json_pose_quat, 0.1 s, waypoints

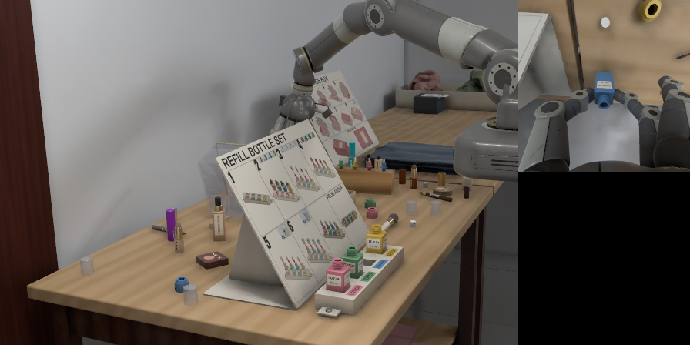R 763 -367 82, 23 -3 -97, 2 100 -2, 27, tips 0 -26 175, 30 101 174, 0 24 177, -30 97 175. Base. Camera -164 1629 543, 45 -86 -24, -89 -46 -3
{"arm": {"position": [0.763, -0.367, 0.082], "rotation": [0.116, 0.009, 0.993, -0.012], "gripper": 0.027, "thumb": [0.000, -0.026, 0.175], "index": [0.030, 0.101, 0.174], "middle": [0.000, 0.024, 0.177], "ring": [-0.030, 0.097, 0.175]}, "base": [0.000, 0.000, 0.000]}

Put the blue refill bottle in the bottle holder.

{"arm": {"position": [0.757, -0.372, 0.092], "rotation": [0.114, 0.013, 0.993, -0.017], "gripper": 0.012, "thumb": [0.000, 0.000, 0.164], "index": [0.030, 0.096, 0.176], "middle": [0.000, -0.018, 0.156], "ring": [-0.030, 0.094, 0.176]}, "base": [0.000, 0.000, -0.001]}
